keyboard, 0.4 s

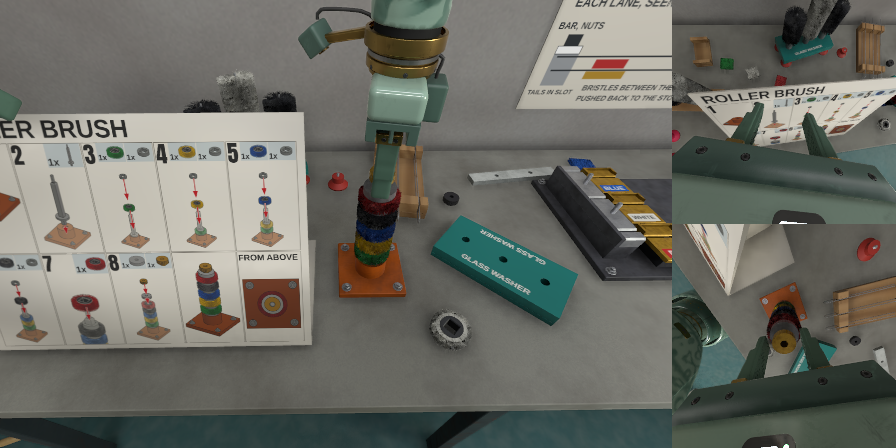R 56 219 297, -3 100 1, 16 0 99, 44. L -316 114 262, 16 84 51, 96 0 -29, 55. Base. Head 0 46. Camera 417, 0 72 70, 100 0 0

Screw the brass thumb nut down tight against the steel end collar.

R> f1 s1 l1
